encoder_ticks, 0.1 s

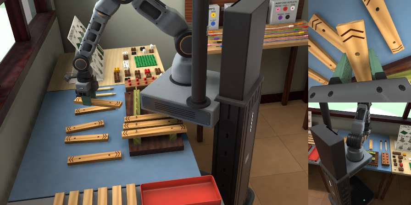R joints -31 41 109 1 29 15, 430 224 105, 0 1 -100, 27 -96 -1, 35. Torso joints 573. Base. Camera -458 1099 805, 46 -72 -52, -86 -51 -5
1696,2520,3287,2057,2382,2216,35,573,0,0,2048

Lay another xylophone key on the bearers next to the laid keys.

1747,2479,3375,2053,2342,2003,25,573,0,0,2048
